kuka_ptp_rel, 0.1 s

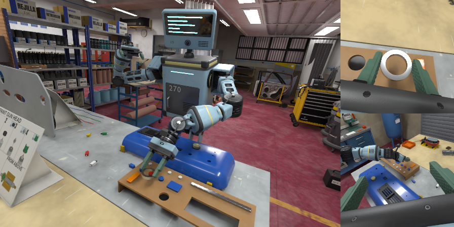R joints 58 61 4 135 -78 71 10, 345 -220 452, 57 77 -29, 81 -58 5, 110. L joints 86 29 -92 66 40 -39 -123, 721 203 65, 77 -8 -63, -10 -99 0, 53. Torso joints 508. Base. Camera 1153 510 479, -83 -46 -33, -50 86 8

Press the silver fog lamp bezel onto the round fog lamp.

L: PTP_REL {A1 0.29, A2 4.36, A3 -0.12, A4 6.87, A5 -0.30, A6 -0.33, A7 -0.29}
L: GRIP(42.9)
